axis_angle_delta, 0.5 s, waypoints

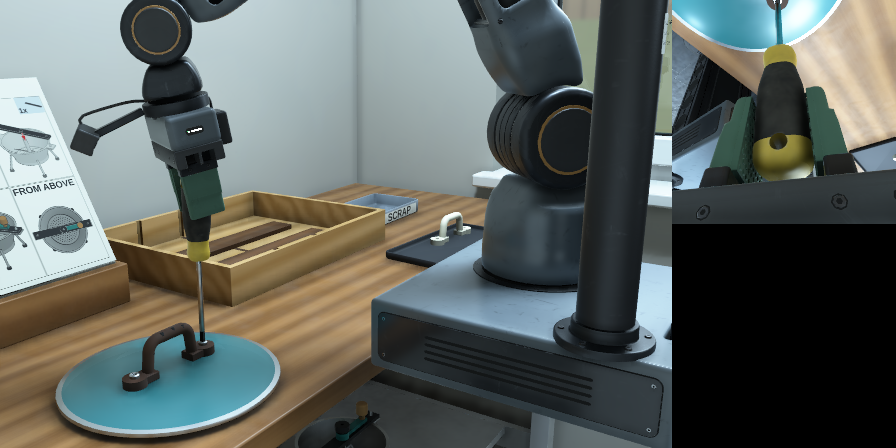R 356 271 200, -7 -16 -98, 89 -45 1, 32. Base. Camera -207 797 368, 56 -79 -25, -81 -58 -1

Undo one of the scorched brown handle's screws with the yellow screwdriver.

position: 0.4 0.0 -0.3; rotation: -0.03 -0.01 1.00 62.2; gripper: 2.2
base: 0.0 0.0 0.0
